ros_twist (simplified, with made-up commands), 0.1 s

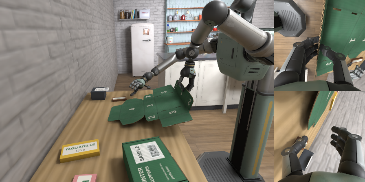R 726 -239 83, 60 74 -30, -13 46 88, 66, tips 0 -43 145, 23 41 146, 0 41 146, -23 41 146. L 395 17 171, 14 0 -99, 99 -1 14, 0, tips 0 8 144, 23 -6 146, 0 -6 147, -23 -8 145. Base. Camera 734 1044 541, -3 -94 -34, -100 4 -3

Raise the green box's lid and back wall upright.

right_twist: {linear: {x: -0.025, y: 0.151, z: -0.123}, angular: {x: 0.02, y: -0.09, z: 0.61}}
right_gripper: {position: 0.065}
right_thumb: {thumb_x: 0.000, thumb_y: 0.000, thumb_z: 0.000}
right_index: {index_x: 0.000, index_y: 0.000, index_z: 0.000}
right_middle: {middle_x: 0.000, middle_y: 0.000, middle_z: 0.000}
right_ring: {ring_x: 0.000, ring_y: 0.000, ring_z: 0.000}
left_twist: {linear: {x: 0.007, y: 0.000, z: 0.002}, angular: {x: 0.01, y: 0.00, z: 0.05}}
left_gripper: {position: 0.000}
left_thumb: {thumb_x: 0.000, thumb_y: 0.000, thumb_z: 0.000}
left_index: {index_x: 0.000, index_y: 0.000, index_z: 0.000}
left_middle: {middle_x: 0.000, middle_y: 0.000, middle_z: 0.000}
left_ring: {ring_x: 0.000, ring_y: 0.000, ring_z: 0.000}
cmd_vel: {linear: {x: 0.000, y: 0.000}, angular: {z: 0.00}}
